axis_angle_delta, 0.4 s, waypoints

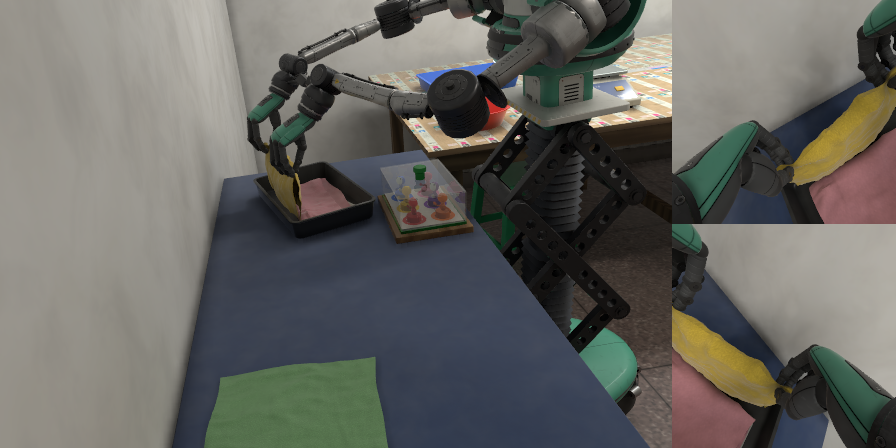R 652 -203 147, 2 5 -100, 94 35 4, 1, tips 16 41 122, 21 56 124, 4 57 124, -12 54 121, -27 56 109. L 600 -9 151, 2 -4 -100, -99 -13 -2, 1, tips 15 -38 123, 21 -52 125, 4 -55 124, -13 -49 122, -28 -51 109. Base. Camera 583 1237 608, -5 -90 -44, -99 11 -11

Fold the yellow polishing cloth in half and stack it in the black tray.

right position: -3.2 -0.9 -2.7; rotation: 0.07 -0.95 -0.29 0.5; gripper: 0.0; thumb: 0.0 0.3 -0.1; index: 0.0 -0.2 0.0; middle: 0.0 0.0 0.0; ring: 0.0 0.1 0.0; little: 0.0 0.0 0.0
left position: -3.2 -0.9 -2.8; rotation: -0.39 -0.83 0.41 0.1; gripper: 0.0; thumb: 0.1 -0.6 -0.2; index: 0.0 0.4 -0.2; middle: 0.0 0.0 0.0; ring: 0.0 0.0 0.0; little: 0.0 0.0 0.0
base: 0.0 0.0 0.0
